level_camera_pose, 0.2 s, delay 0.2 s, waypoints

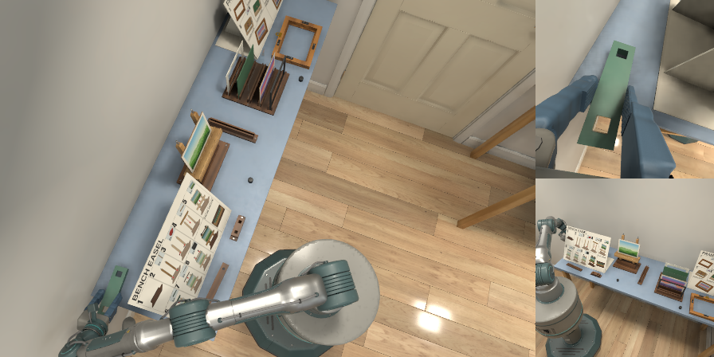R -375 1504 94, 18 71 68, 97 0 -26, 42. Base. Camera 1525, 8 94 33, 100 -9 0
R406876274518571568597500474042 B500500500

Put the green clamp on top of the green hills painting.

R406872274518571568597500474032
